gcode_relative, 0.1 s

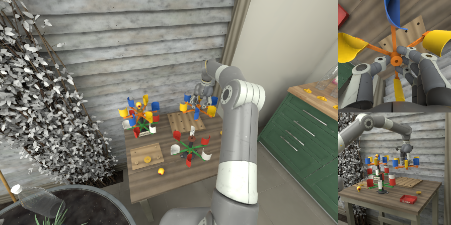R 756 -83 222, 1 6 -100, 41 91 6, 25, tips 0 -21 175, 30 13 175, 0 27 180, -30 13 175. Base. Camera 24 153 841, 74 -3 -68, -4 -100 0

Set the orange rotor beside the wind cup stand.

G91 G1 X9.2 Y-3.4 Z-23.7 A0.3 B-0.1 C0.0 S10.5
M100 (index) 0.0 -1.2 0.3
M100 (ring) 0.0 -1.3 0.3
